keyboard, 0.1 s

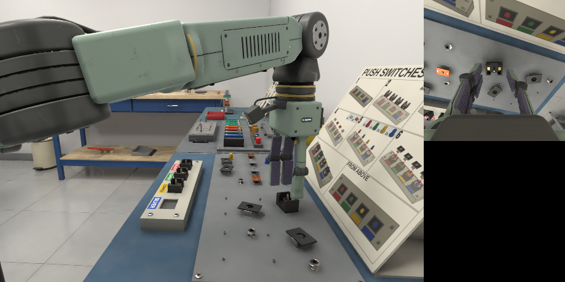R 138 193 456, 0 100 0, 21 0 -98, 50. Base. Camera 246, 0 25 97, 100 0 0

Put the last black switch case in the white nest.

> f4 w1
